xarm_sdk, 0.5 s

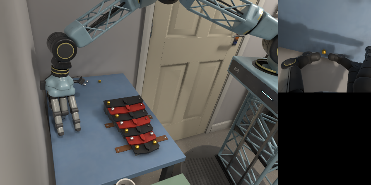R 929 17 21, 14 8 -99, -52 86 -1, 20, tips 0 -24 157, 30 124 157, 0 20 159, -30 122 160. Camera 743 665 555, -17 -83 -54, -99 13 11
arm.set_servo_cartesian([928.7, 17.1, 21.2, -179.7, 9.4, -148.7])
arm.set_gripper_position(113)
arm.move_thumb(0.0, -23.6, 157.1)
arm.move_index(30.3, 123.7, 157.4)
arm.move_middle(0.0, 20.0, 158.9)
arm.move_ring(-30.3, 121.7, 159.8)

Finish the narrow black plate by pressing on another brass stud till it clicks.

arm.set_servo_cartesian([929.2, 17.3, 9.4, -179.7, 9.5, -148.7])
arm.set_gripper_position(46)
arm.move_thumb(0.0, -18.2, 157.4)
arm.move_index(30.3, 124.7, 156.4)
arm.move_middle(0.0, 13.6, 159.6)
arm.move_ring(-30.3, 124.7, 156.8)
